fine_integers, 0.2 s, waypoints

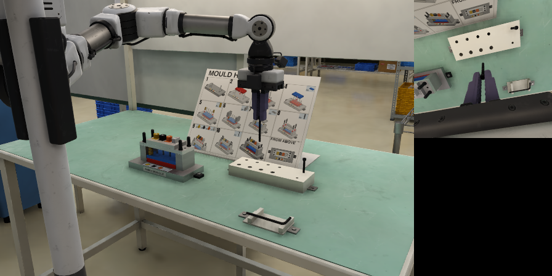R 687 -298 194, 1 0 -100, -18 -98 0, 9. Base. Camera -283 -599 452, 86 41 -30, 42 -91 -2
68724,-29818,19357,31269,-2857,86,853,0,0,0

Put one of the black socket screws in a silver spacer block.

68763,-23231,20457,31308,-2868,-1,0,-9,-2,0
